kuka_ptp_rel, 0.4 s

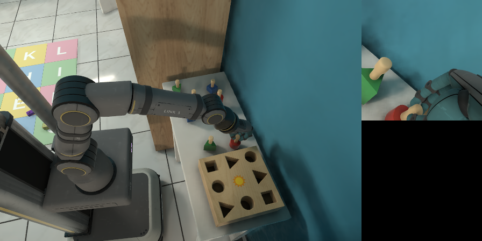R joints 2 14 6 101 -7 28 8, 559 33 64, 0 0 -100, 100 0 0, 8, tips 13 28 104, 20 49 105, 5 49 105. Torso joints 327. Base. Camera 355 -315 725, 3 55 -84, 100 -10 -3

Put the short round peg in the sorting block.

PTP_REL {A1 2.12, A2 -6.86, A3 -1.27, A4 -4.60, A5 2.08, A6 11.37, A7 -1.34}
GRIP(0.0)
